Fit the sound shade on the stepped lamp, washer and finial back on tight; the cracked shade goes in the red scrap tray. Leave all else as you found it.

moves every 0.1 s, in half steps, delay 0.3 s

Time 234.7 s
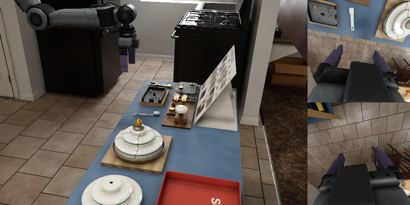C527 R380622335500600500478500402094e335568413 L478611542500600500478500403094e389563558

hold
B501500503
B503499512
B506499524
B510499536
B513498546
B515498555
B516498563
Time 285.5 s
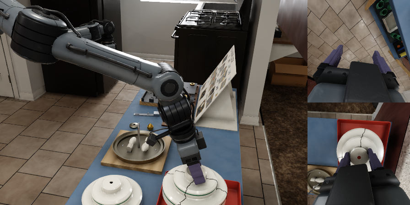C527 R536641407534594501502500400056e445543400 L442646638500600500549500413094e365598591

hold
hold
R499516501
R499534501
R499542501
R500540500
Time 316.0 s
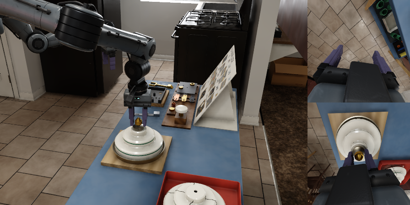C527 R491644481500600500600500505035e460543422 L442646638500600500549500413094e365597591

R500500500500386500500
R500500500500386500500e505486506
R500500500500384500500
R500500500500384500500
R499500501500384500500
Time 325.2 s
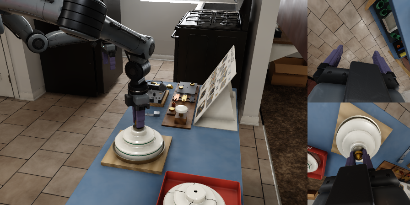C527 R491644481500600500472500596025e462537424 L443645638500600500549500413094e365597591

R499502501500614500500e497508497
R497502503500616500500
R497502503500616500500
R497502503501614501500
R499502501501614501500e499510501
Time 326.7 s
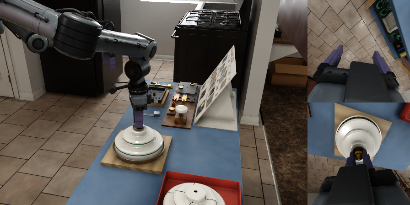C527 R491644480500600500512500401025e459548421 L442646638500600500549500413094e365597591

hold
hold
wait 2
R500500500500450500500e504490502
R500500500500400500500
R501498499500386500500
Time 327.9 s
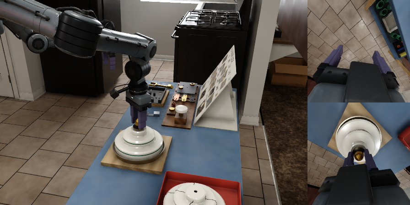C527 R491645481500600500567500426036e459547422 L442646638500600500549500413094e365597591

R500500500500386500500
R500500500500386500500
R500500500500386500500
R500500500500384500500e507484507
R500500500500384500500
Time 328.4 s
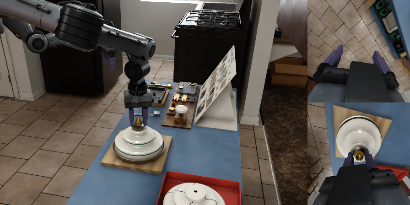C527 R491645481500600500596500527036e461543422 L442646638500600500549500413094e365597591

R501498501500386500500
R500500500500386500500
R500500500500384500500
R500500500500384500500e505482506
R499500501500386500500
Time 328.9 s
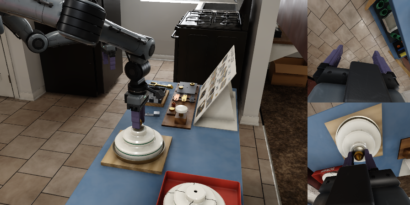C527 R491644481500600500520500598036e462539424 L442646638500600500549500413094e365597591

R500500500500386500500
R500500500500386500500
R500500500501386501500e505484509
R500498500501384501500
R501500499500384500500
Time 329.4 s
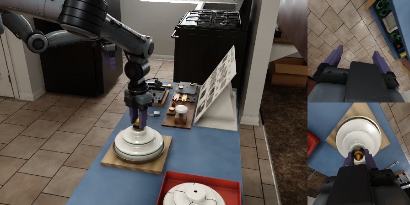C527 R491645481500600500421500561036e463536425 L442646638500600500549500413094e365597591

R500500500500394500464
R499500501500436500500
R500500500500478500500
R500500500500496500500
hold
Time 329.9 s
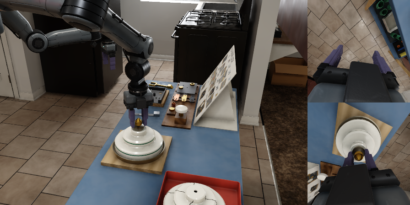C527 R491645481500600500409500459036e464532427 L442646638500600500549500413094e365597591

hold
R500500500500508500500
R500500500500550500500
R500500500500594500500e497508494
R499500499500612500500
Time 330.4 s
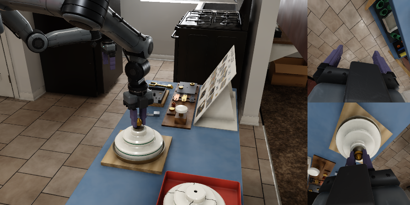C527 R491645481500600500413500451024e464531427 L442646638500600500549500413094e365597591

R499500499500614500500
R499500499500614500500
R499500499500614500500
R499500499500616500500e497512497
R497500500500616500500
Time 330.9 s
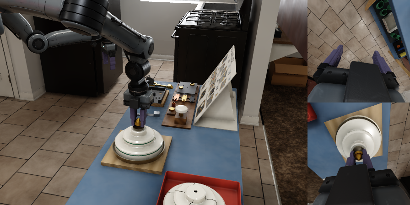C527 R491645481500600500408500539024e463534426 L443645638500600500549500413094e365598591

R497500500500614500500
R497500500499614501500
R497500500499614501500e497508497
R497500500500614500500
R496500501500616500500
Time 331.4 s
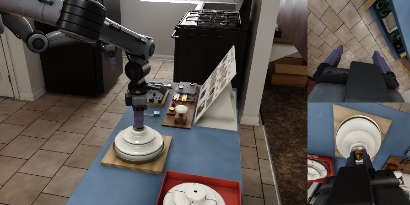C527 R491645481500600500494500600024e462538424 L443646638500600500549500413094e365597591

R497500503500616500500
R497500503501614501500
R497500503501614501500e497506497
R497500503500616500500
R500500503500616500500
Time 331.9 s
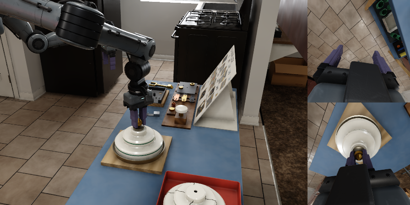C527 R491645480500600500586500550024e461542423 L443646638500600500549500413094e365597591

R500500503501614501500
R500502503501614501500
R500502503500616500500e497510500
R500502503500616500500
R501502501501614499500
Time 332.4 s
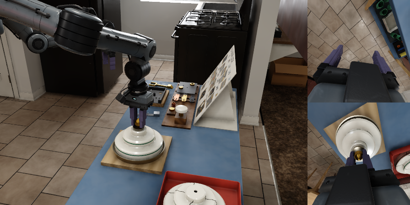C527 R491645480500600500584500446024e460545422 L442646638500600500549500413094e365598591

R501502501501606499511
R501502501500566500500
R501502501500522500500
hold
R500500500500500500500
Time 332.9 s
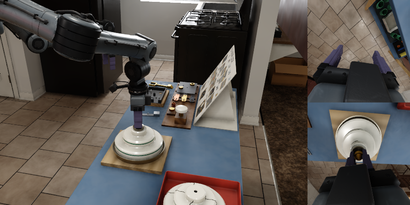C527 R490645480500600500497500400024e458549421 L442646638500600500549500413094e365597591

hold
hold
hold
R500500500500450500500e504488502
R500500500500402500500
R501500499500386500500
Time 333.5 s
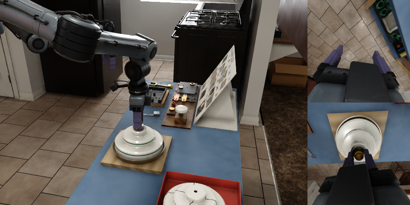C527 R491645481500600500492500400035e458549421 L442646638500600500549500413094e365597591

R500500500500384500500
R500500500500386500500
R500500500500386500500e505484503
R500500500500384500500
R500500500500384500500
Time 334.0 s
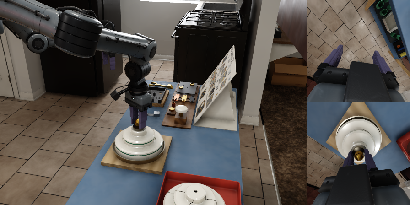C527 R491645481500600500575500434035e459546422 L442646638500600500549500413094e365597591

R497500500500386500500
R500500500500386500500e504484502
R503500500500386500500
R501498501500386500500
R499500501500386500500
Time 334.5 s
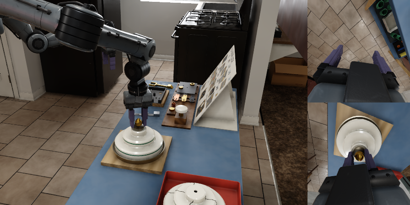C527 R490645481500600500593500537035e460543422 L442646638500600500549500413094e365597591

R500500500500384500500
R500500500500384500500e505484506
R500500500500386500500
R500500500500386500500
R499500499501384501500
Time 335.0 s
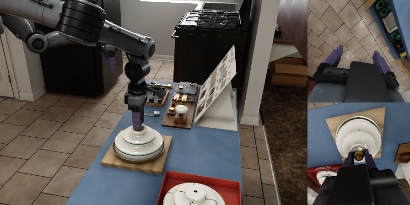C527 R491645481500600500508500600035e462540424 L442646638500600500549500413094e365597591

R500498500501384501500e505482506
R500500500500386500500
R501500501501386499500
R500500500500384500500
R499500499500384500500e505482509
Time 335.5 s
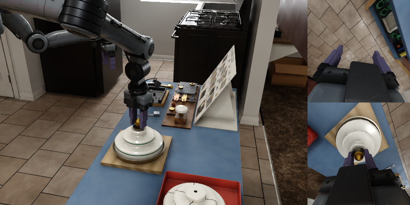C527 R491645481500600500415500552035e463536425 L442646638500600500549500413094e365597591

R500500500500394500465
R500498500500436500500
R500500500500478500500
hold
hold
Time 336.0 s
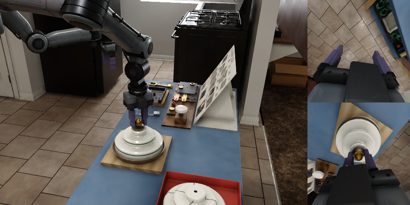C527 R491645481500600500411500454035e464532427 L442646638500600500549500413094e365597591

hold
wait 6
R499500499500544500500
R499500499500590500500
R499500499500604500500e496510493
R499500499500606500500
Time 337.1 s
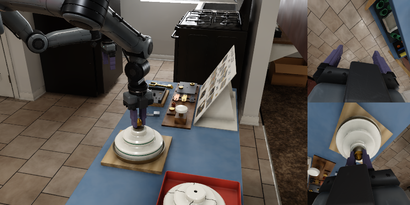C527 R491645481500600500413500451023e464531427 L442646638500600500549500413094e365597591

R499502499500606500500
R499502499500606500500
R497502497500606500500
R497502497500606500500e497510497
R497502497500604500500
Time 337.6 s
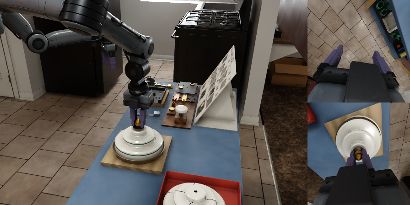C527 R491645481500600500409500541023e463535426 L443645638500600500549500413094e365598591

R497502500500604500500
R497502500500606500500
R497502500500606500500
R497502500500604500500e497510497
R497502500500604500500
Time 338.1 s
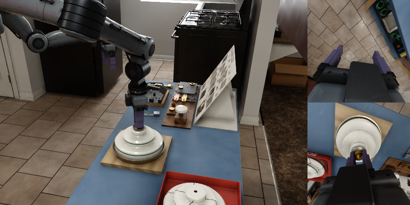C527 R491645481500600500487500599023e462539424 L443646638500600500549500413094e365597591

R497502500500606500500
R497502500500606500500
R497502500500606500500e497508497
R499502501500602500500
R499502501500582500500
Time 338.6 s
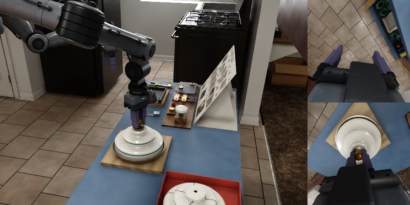C527 R491645480500600500577500564023e461542423 L443646638500600500549500413094e365597591

R499502501500564500500
R499502501500556500500
R499502501500554500500
R499502501500554500500
R499502501500554500500
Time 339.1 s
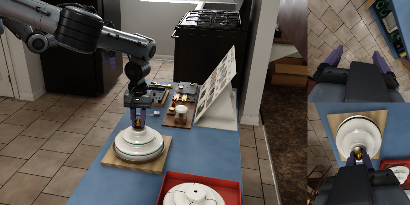C527 R491645480500600500599500484023e460544422 L443646638500600500549500413094e365598591

R499502501500554500500e500500500
R500502500500552500500
R500500500500498500500
hold
hold
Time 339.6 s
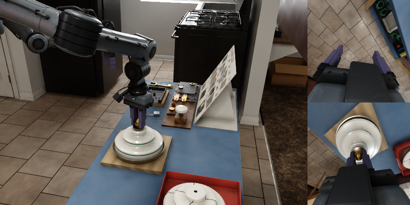C527 R491645480500600500578500438023e459546421 L443646638500600500549500413094e365598591

hold
hold
R500500500500496500524
hold
hold
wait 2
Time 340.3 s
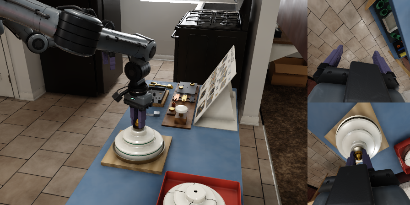C527 R491645480500600500578500438023e459546421 L442646638500600500549500413094e365598591

hold
R500500500500500500503
R500488500
R500468500500500500507
R497448500
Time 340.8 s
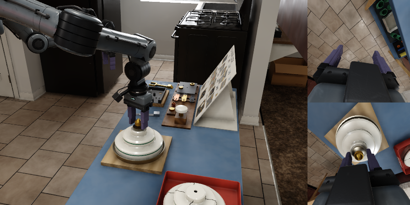C527 R491645480500600500579500439050e459546421 L442646638500600500549500413094e365598591

R490436498500500500508
R466438492e492466473
R437448487500500500507e485460462
R423460480e480468459
R425470482499500501503e479476462
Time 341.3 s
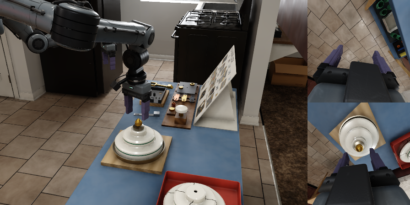C527 R489633480500600500579500438065e459542419 L443646638500600500549500413094e366598591

R440478487e484484474
R458484492
R476492494
hold
R499500501501500501500
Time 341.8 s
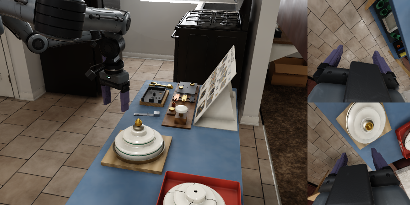C527 R470623476501600500579499438075e454534409 L442646638500600500549500413094e366598591

hold
hold
hold
hold
hold
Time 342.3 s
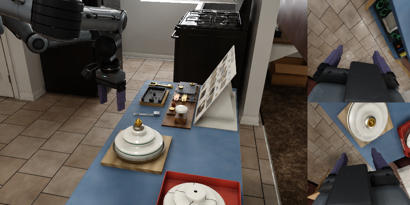C527 R468623476500600500579500439075e453534408 L442646638500600500549500413094e365598591

hold
hold
hold
hold
hold
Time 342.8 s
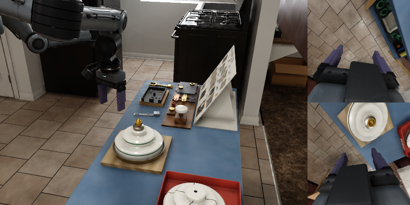C527 R468623476500600500579500439075e453534408 L442646638500600500549500413094e365598591

hold
hold
hold
hold
hold
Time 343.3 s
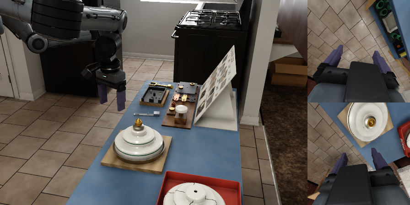C527 R468623476500600500579500439075e453534408 L442646638500600500549500413094e365598591

done
